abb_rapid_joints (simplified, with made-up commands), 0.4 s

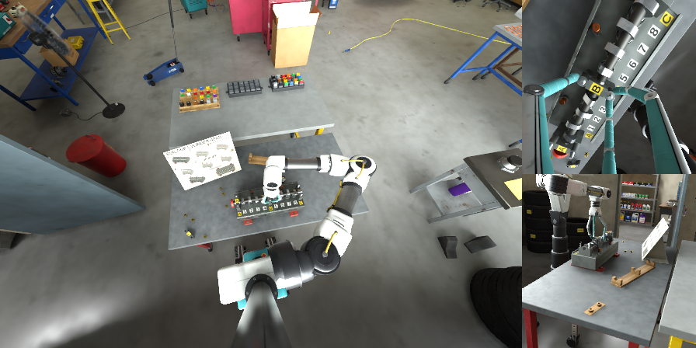R joints 89 52 -99 125 -96 83 76, 355 -146 168, 0 0 -100, -100 4 0, 54, tips 0 -71 200, 12 8 201, -12 7 201. Torso joints 431. Base. Camera 45 -23 1136, 45 -10 -89, -23 -97 0
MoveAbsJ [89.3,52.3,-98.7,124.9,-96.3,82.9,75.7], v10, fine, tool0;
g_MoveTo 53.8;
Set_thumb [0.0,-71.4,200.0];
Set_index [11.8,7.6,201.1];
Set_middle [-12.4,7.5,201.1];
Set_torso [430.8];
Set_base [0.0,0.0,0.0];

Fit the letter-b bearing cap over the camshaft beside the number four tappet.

MoveAbsJ [89.2,52.3,-98.7,124.9,-96.5,82.8,75.6], v10, fine, tool0;
g_MoveTo 62.4;
Set_thumb [0.0,-77.4,199.9];
Set_index [14.8,9.6,200.1];
Set_middle [-15.4,9.4,200.1];
